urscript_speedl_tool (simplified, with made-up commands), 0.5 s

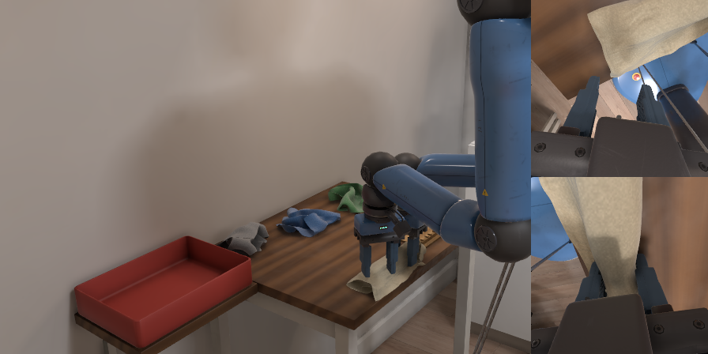R 295 686 1337, 0 100 0, -74 0 67, 36. L 209 629 1183, 0 100 4, 99 -1 17, 45. Base. Camera 702, -2 33 94, 100 5 0

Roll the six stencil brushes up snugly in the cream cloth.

right: speedl(in_tool([0.000, 0.000, 0.000, 0.00, 0.00, 0.00]), a=5)
right: rq_move(161)
left: speedl(in_tool([0.042, 0.016, -0.026, -0.04, 0.09, 0.54]), a=5)
left: rq_move(105)
set_base([0.000, 0.000, 0.000])
